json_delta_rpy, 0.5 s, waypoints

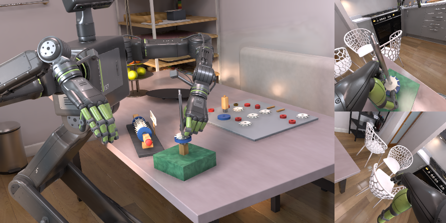R 299 -463 267, 0 0 -100, 94 -35 -1, 96, tips 15 -12 123, 21 106 124, 4 106 125, -13 107 122, -28 104 102. L 382 -85 115, -39 -18 -90, -43 91 0, 31, tips 16 -15 107, 16 -78 108, 6 -43 73, -10 -41 63, -21 -38 57. Base. Camera 816 -1284 604, -35 89 -30, 93 35 -8

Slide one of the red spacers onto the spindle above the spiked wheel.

{"right": {"position": {"x": 0.1, "y": -0.1, "z": -0.1}}, "left": {"position": {"x": 74.8, "y": 67.5, "z": 17.5}, "rotation": {"roll": 0.1, "pitch": 0.0, "yaw": 9.7}, "grip": 0.30, "thumb": {"thumb_x": 0.5, "thumb_y": -2.6, "thumb_z": -0.6}, "index": {"index_x": 0.0, "index_y": 2.6, "index_z": 0.0}, "middle": {"middle_x": 0.0, "middle_y": 0.0, "middle_z": 0.2}, "ring": {"ring_x": 0.0, "ring_y": 0.0, "ring_z": 2.0}, "little": {"little_x": -0.4, "little_y": -0.1, "little_z": 1.7}}}
